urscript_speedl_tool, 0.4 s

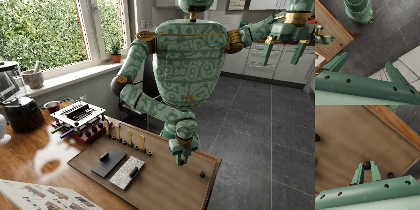R 105 555 476, 0 100 0, 96 0 27, 20. L 445 142 572, 0 100 0, 99 0 11, 110. Base. Camera 595, 0 49 87, 100 0 0

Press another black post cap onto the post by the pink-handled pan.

speedl(in_tool([0.120, -0.136, -0.138, 0.00, 0.00, 0.00]), a=5) # right
rq_move(255) # right
speedl(in_tool([0.000, 0.000, 0.000, 0.00, 0.00, 0.00]), a=5) # left
rq_move(0) # left
set_base([0.000, 0.000, 0.000])
